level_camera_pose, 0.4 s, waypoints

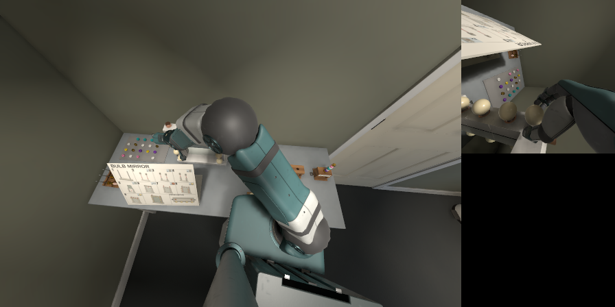R -315 642 434, -7 75 66, -100 -6 -3, 47, tips 15 15 124, 21 78 125, 4 77 125. Base. Head 12 62. Camera 950, 0 88 47, 100 0 0
R421660358493575566400494497047t500500500i500500500m500500500 B500500500 E500500

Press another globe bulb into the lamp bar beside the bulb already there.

R421659357493575566400494496045t500501500i500499500
